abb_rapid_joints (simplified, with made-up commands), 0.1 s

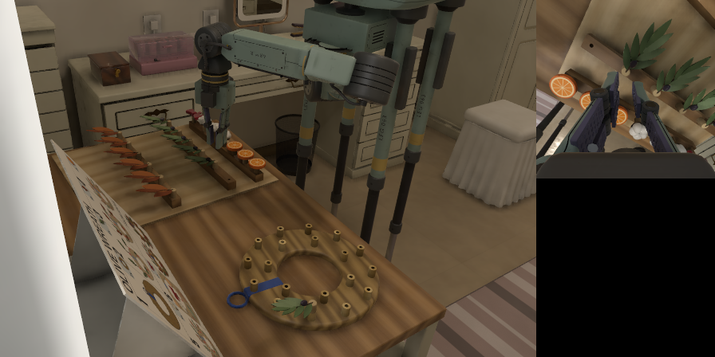R joints -55 110 72 129 64 91 80, 556 -89 112, 0 1 -100, 38 -92 -1, 17. Torso joints 589. Base. Camera 1293 722 672, -65 -55 -52, -67 74 5
MoveAbsJ [-54.7,109.6,72.2,129.1,64.0,91.0,79.8], v10, fine, tool0;
g_MoveTo 16.9;
Set_torso [588.8];
Set_base [0.0,0.0,0.0];

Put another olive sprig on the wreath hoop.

MoveAbsJ [-54.5,108.5,74.7,130.3,66.3,89.6,79.3], v100, fine, tool0;
g_MoveTo 23.9;
Set_base [-0.2,-0.1,0.0];
